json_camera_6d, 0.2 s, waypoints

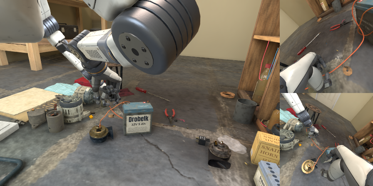R -130 18 585, -16 88 44, 46 -33 82, 17, tips 15 24 124, 15 69 125, 7 44 74, -10 41 66, -21 39 59. L -157 71 917, -2 94 33, -87 15 -46, 8, tips 18 -30 106, 18 -64 108, 6 -43 74, -10 -40 66, -21 -39 60. Camera 441, 4 -93 -37
{"right": {"position": [-0.130, 0.018, 0.585], "rotation": [-0.874, -0.332, 0.355, 0.461, -0.332, 0.823], "gripper": 0.017, "thumb": [0.015, 0.024, 0.124], "index": [0.015, 0.069, 0.125], "middle": [0.007, 0.044, 0.074], "ring": [-0.010, 0.041, 0.066], "little": [-0.021, 0.039, 0.059]}, "left": {"position": [-0.157, 0.071, 0.917], "rotation": [0.486, 0.294, -0.823, -0.874, 0.147, -0.464], "gripper": 0.008, "thumb": [0.018, -0.030, 0.106], "index": [0.018, -0.064, 0.108], "middle": [0.006, -0.043, 0.074], "ring": [-0.010, -0.040, 0.066], "little": [-0.021, -0.039, 0.060]}}

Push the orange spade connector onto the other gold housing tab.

{"right": {"position": [-0.131, 0.018, 0.585], "rotation": [-0.876, -0.330, 0.351, 0.455, -0.331, 0.826], "gripper": 0.017, "thumb": [0.015, 0.024, 0.124], "index": [0.015, 0.069, 0.125], "middle": [0.007, 0.044, 0.075], "ring": [-0.010, 0.041, 0.066], "little": [-0.021, 0.039, 0.059]}, "left": {"position": [-0.156, 0.072, 0.917], "rotation": [0.487, 0.294, -0.823, -0.873, 0.147, -0.465], "gripper": 0.008, "thumb": [0.017, -0.030, 0.106], "index": [0.018, -0.063, 0.107], "middle": [0.006, -0.044, 0.074], "ring": [-0.010, -0.040, 0.066], "little": [-0.021, -0.038, 0.060]}}
